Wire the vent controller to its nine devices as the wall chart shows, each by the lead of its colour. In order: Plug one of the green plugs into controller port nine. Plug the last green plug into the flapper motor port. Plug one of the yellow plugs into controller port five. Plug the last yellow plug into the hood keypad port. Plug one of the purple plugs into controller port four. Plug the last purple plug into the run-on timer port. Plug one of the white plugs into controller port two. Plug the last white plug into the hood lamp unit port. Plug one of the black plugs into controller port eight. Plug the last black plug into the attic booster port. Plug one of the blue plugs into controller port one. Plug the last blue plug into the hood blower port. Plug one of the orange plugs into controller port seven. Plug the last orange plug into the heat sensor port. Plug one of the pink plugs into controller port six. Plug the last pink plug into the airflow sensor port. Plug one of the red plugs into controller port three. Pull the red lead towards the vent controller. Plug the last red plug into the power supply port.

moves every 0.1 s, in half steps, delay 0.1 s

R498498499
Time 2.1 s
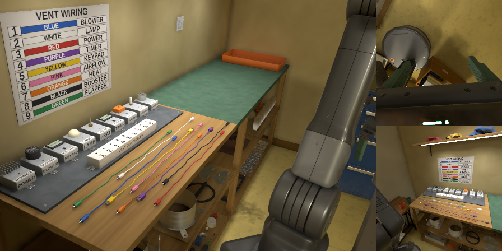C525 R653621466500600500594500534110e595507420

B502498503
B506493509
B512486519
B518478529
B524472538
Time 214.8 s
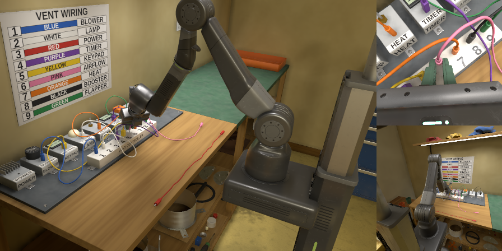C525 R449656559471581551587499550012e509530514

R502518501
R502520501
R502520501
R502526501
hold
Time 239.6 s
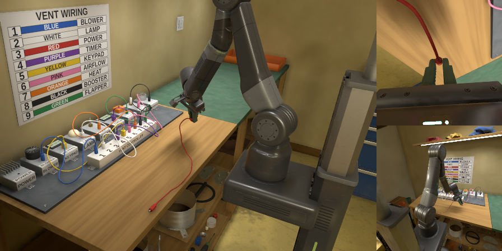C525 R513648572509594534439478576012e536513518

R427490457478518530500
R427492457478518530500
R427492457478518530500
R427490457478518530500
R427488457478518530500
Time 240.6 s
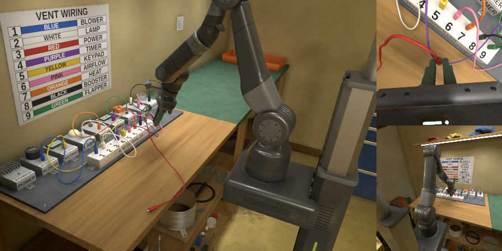C525 R473645550463593503478488597012e533513511

R434516447482516525500
R436520446483514523500
R440526448485512520500
R440526452488510519500
R444522463490506513500
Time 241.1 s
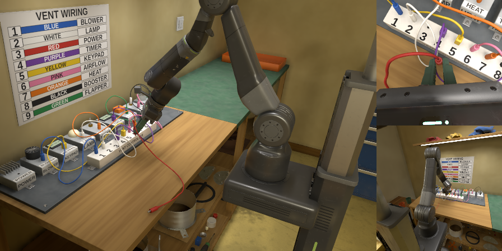C525 R454651535444583497492498600012e524518511

R448516473494504508500
R451510483
R451506487
R451502492
R455502493
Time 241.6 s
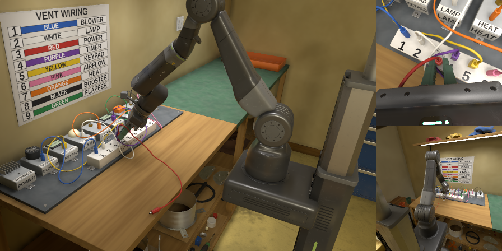C525 R441654532442582496493500600012e515524509

R465502496
R477502497
R490498498
hold
hold
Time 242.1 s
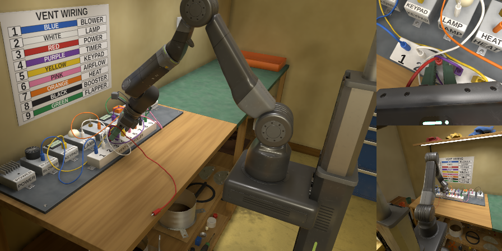C525 R436654531442581496493500600012e512526508

hold
hold
hold
hold
hold
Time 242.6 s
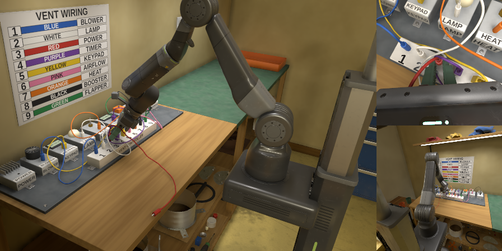C525 R436654531442581496493500600012e512526508

R502504501
R502508501
R502510501
R503510499
R503512499
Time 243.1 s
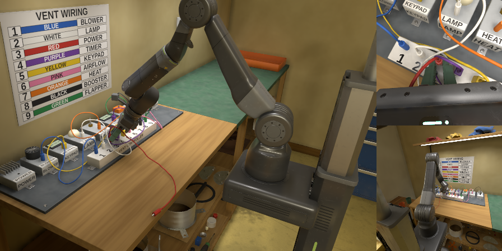C525 R436656531442581496493500600012e511527509

R502514501
R502516501
R502520501
R503524499
R503526499
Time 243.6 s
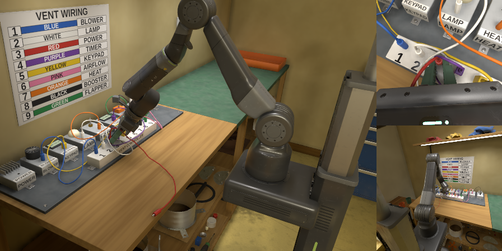C525 R436658531441581496493500600012e510528510

R503520499
hold
R502514501
R502506501
R502502501
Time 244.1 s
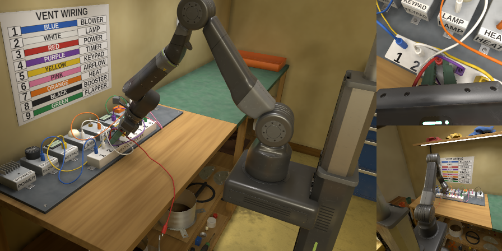C525 R436658531441581496493500600012e510528510

R502498501
hold
hold
hold
hold
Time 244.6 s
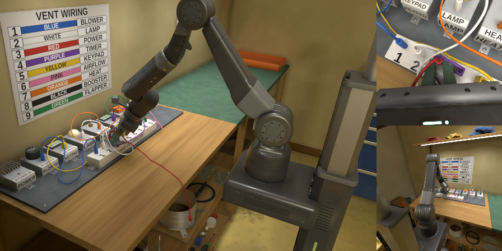C525 R436658531442581496493500600012e510528510

hold
hold
hold
hold
hold
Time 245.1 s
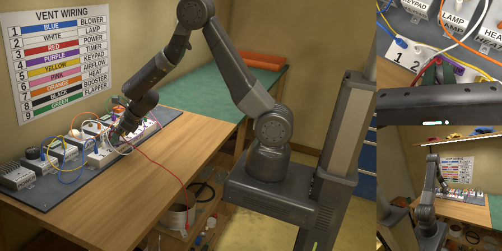C525 R436658531442581496493500600012e510528510

hold
hold
hold
hold
hold
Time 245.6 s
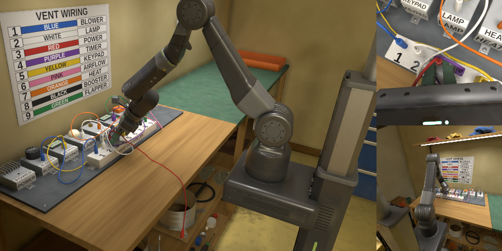C525 R436658531442581496493500600012e510528510

hold
hold
hold
hold
hold
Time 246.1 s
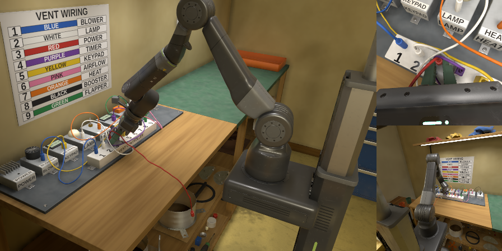C525 R436658531442581496493500600012e510528510

hold
hold
hold
hold
hold
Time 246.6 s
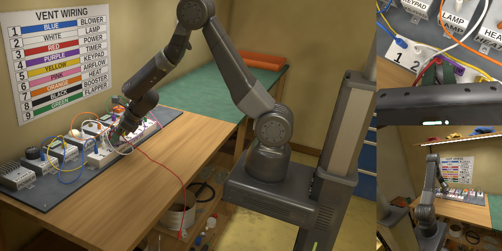C525 R436658531442581496493500600012e510528510

hold
hold
hold
hold
hold
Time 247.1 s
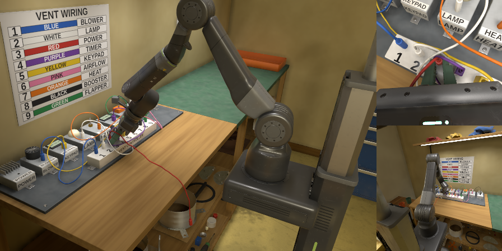C525 R436658531442581496493500600012e510528510

hold
hold
hold
hold
hold
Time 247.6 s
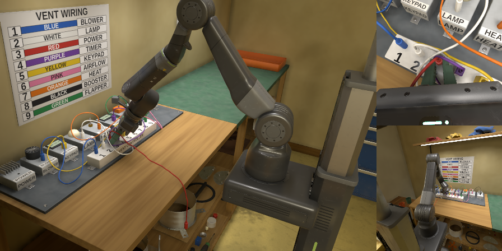C525 R436658531442581496493500600012e510528510

hold
hold
hold
hold
hold
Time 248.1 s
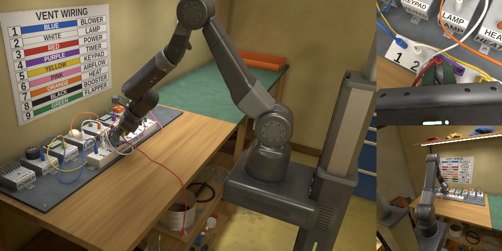C525 R436658531442581496493500600012e510528510

hold
hold
hold
hold
hold
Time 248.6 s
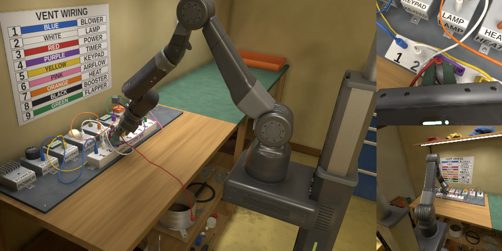C525 R436658531442581496493500600012e510528510

hold
hold
hold
hold
hold
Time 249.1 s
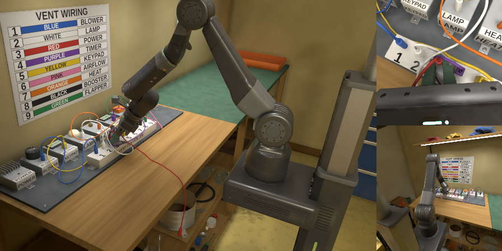C525 R436658531442581496493500600012e510528510

hold
hold
hold
hold
hold
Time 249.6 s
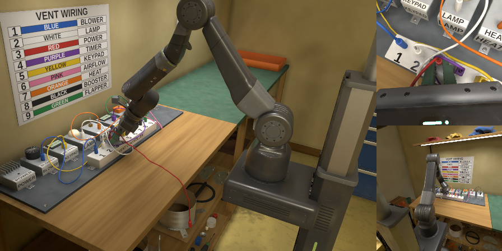C525 R436658531442581496493500600012e510528510

R502500501500500500511
hold
hold
hold
hold
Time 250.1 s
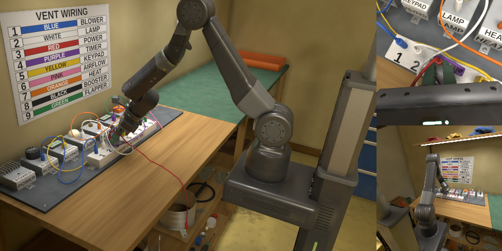C525 R436658531442581496493500600023e510528510

R503500499
hold
hold
hold
R509490500
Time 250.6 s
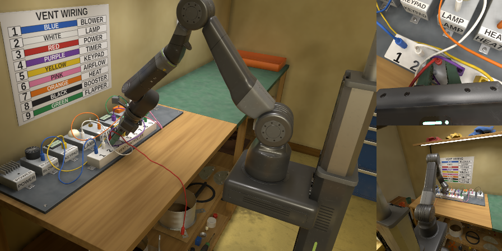C525 R436658531442581496493500600023e510528510

R519476502
R534454502
R544438504
R549424502502496501500
R550420500503492499500
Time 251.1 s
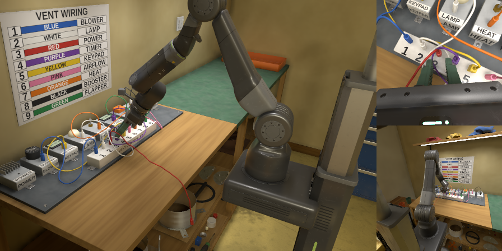C525 R444646532442581495492500600023e522519507

R546420498505484498500
R541424492508476497500
R537440486510470498500
R535456480512466497500
R535476476512464497500
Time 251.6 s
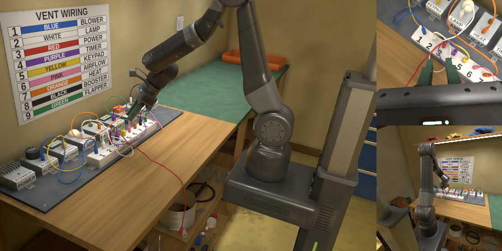C525 R455628529446583489470493595023e539509502

R534490471512462497500
R533498469512462497500
R533500469512462497500
R533500469512464497500
R533500469511464496517
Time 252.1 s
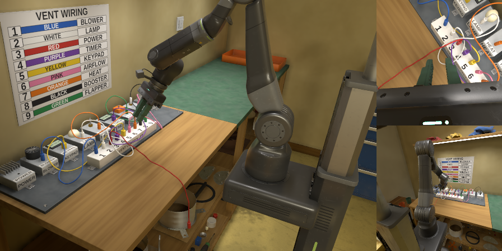C525 R464627520454587481437483576023e544506500

R533500469511462496500
R535500470512462497500
R535502470512464497500
R534504471512464497500
R532506472512462497500
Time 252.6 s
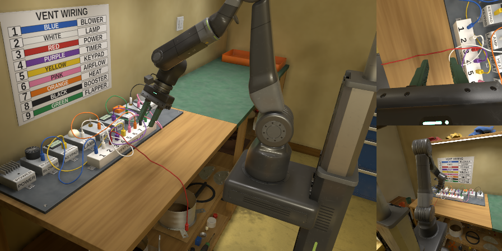C525 R472628513464590477416479551040e548505496

R532508472512462497500
R532512472511464496500
R531514474511464496500
R530518476512462497500
R530520476512462497500
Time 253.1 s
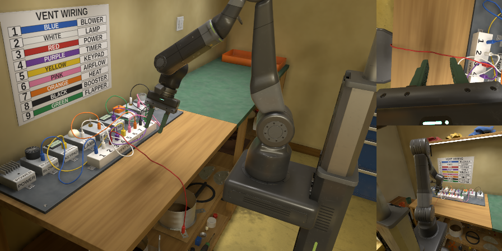C525 R480632506475594477404478516040e549504494

R530520476512464499500
R532520477512464499500
R530520476512462497500
R530520476512462497500
R529520478512464497500
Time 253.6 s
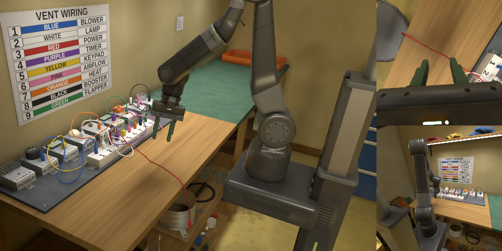C525 R488637499485597480404481480040e548505491

R529520478512464497500
R526522481512462497500
R525524483512462497500
R522526485512464497500
R518528488512464497500
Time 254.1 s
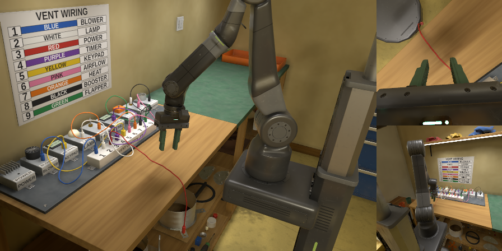C525 R495644494494599488416488447040e544506487

R515528491512464497500
R513530495511464496500
R511530494510464498500
R511528496510466498500
R508520497509474500500
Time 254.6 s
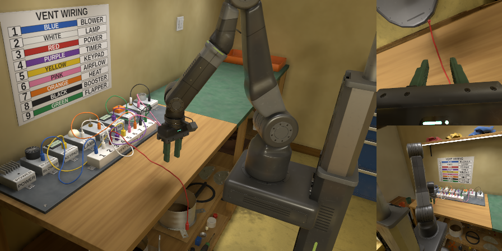C525 R498652492499600497438498422040e536509482

R505512498507484499500
R503506499503494499500
R502502501
hold
hold
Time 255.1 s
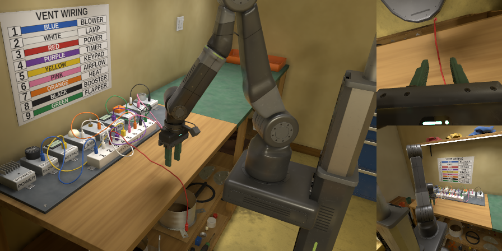C525 R498653492500600500444500417040e534510481

hold
hold
hold
R503500503
hold
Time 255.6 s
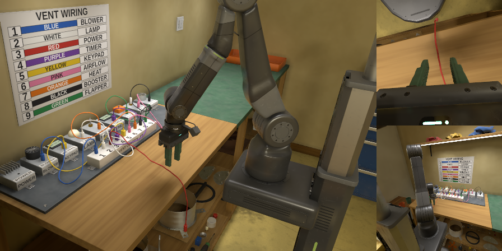C525 R498653492500600500443500418040e534510481

hold
hold
hold
hold
hold
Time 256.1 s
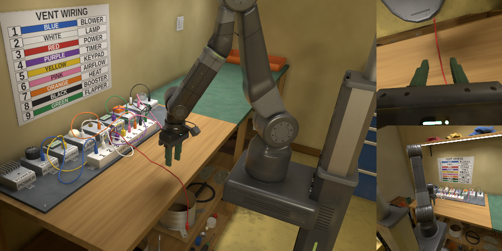C525 R498653492500600500443500418040e534510481

hold
hold
hold
hold
hold
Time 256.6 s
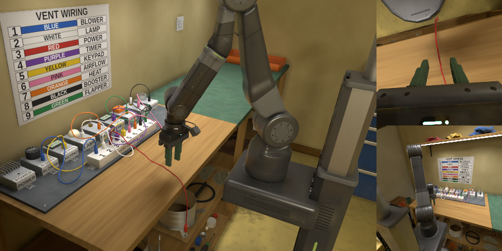C525 R498653492500600500443500418040e534510481

hold
hold
hold
hold
hold
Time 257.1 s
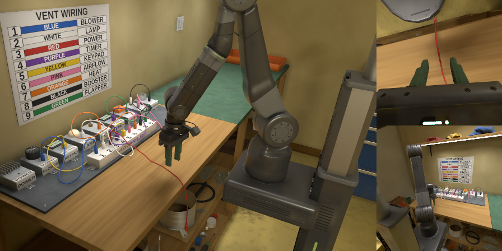C525 R498653492500600500443500418040e534510481

hold
hold
hold
hold
hold
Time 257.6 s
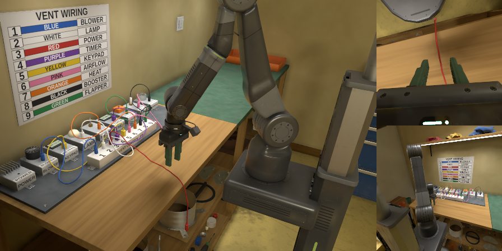C525 R498653492500600500443500418040e534510481

hold
hold
hold
hold
hold
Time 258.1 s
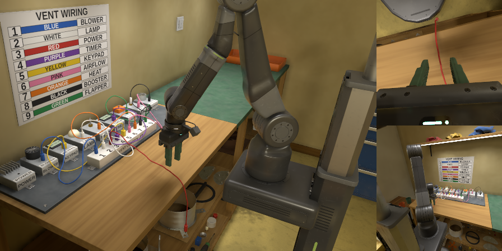C525 R498653492500600500443500418040e534510481

R505506498500498500500
R511518496500496500500
R518534493500494500500
R524544491500492500500
R522546490499492502500
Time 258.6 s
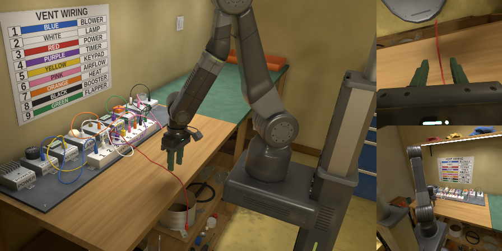C525 R502661491500600500448500415040e528513479

R518544493499494502500
R512540497500496500500
R507536499
R503526499
R500516500
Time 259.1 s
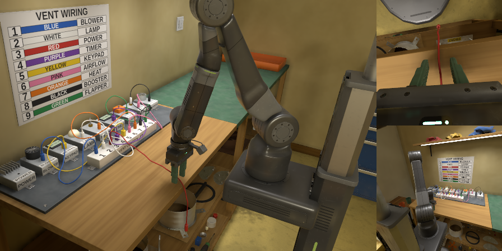C525 R504670490500600500450500414040e517521475

hold
R502500501
R502498501500500500460
hold
hold
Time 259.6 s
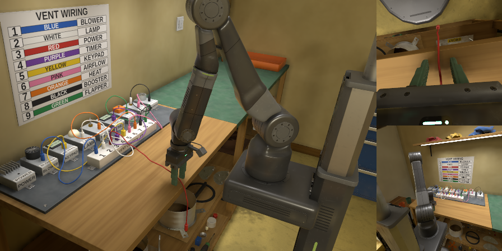C525 R504671490500600500450500414032e516522475

hold
hold
hold
hold
hold
